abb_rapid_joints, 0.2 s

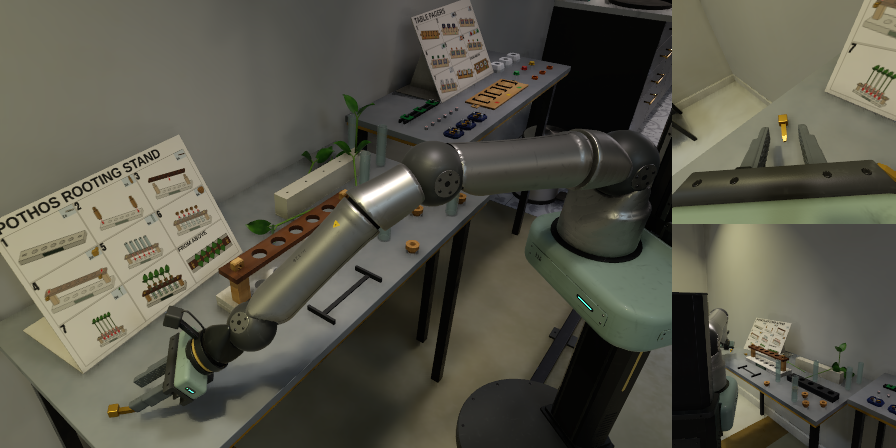R joints -1 78 9 51 -119 15 -62, 908 32 823, 84 -11 -53, -13 -99 0, 38. Torso joints 542. Camera 762 638 1523, -24 -79 -57, -96 29 0
MoveAbsJ [-1.0,77.6,8.9,51.5,-119.1,15.5,-62.1], vmax, fine, tool0;
g_MoveTo 37.7;
Set_torso [542.3];

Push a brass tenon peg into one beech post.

MoveAbsJ [-0.3,79.2,9.9,49.7,-122.6,14.7,-60.2], vmax, fine, tool0;
